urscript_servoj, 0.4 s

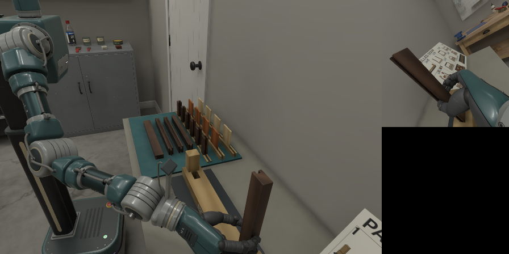R joints 17 39 28 61 39 -20 63, 594 -691 162, 96 7 -29, 8 -100 3, 27, tips 16 25 124, 24 67 125, 6 67 125, -10 43 56, -22 42 51. Torso joints 746. Base. Camera 425 -944 571, 17 85 -51, 98 -19 1
servoj([0.2960, 0.6840, 0.4963, 1.0639, 0.6754, -0.3415, 1.0954])
rq_move(183)
set_thumb([0.016, 0.025, 0.124])
set_index([0.024, 0.067, 0.125])
set_middle([0.006, 0.067, 0.125])
set_ring([-0.010, 0.043, 0.056])
set_little([-0.022, 0.042, 0.051])
set_torso([0.746])
set_base([0.000, 0.000, 0.0000])

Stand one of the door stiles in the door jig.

servoj([0.2952, 0.6857, 0.4949, 1.0623, 0.6779, -0.3409, 1.0942])
rq_move(168)
set_thumb([0.016, 0.022, 0.124])
set_index([0.023, 0.070, 0.125])
set_middle([0.007, 0.070, 0.125])
set_ring([-0.010, 0.043, 0.055])
set_little([-0.021, 0.041, 0.052])
